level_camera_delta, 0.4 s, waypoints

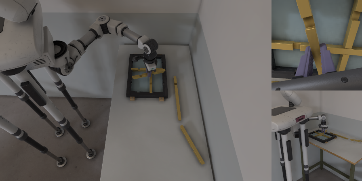R 63 868 724, -1 100 0, -27 0 96, 15. Base. Camera 1789, -2 82 57, 100 2 0

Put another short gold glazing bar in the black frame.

R491506466500531499485 B500500500
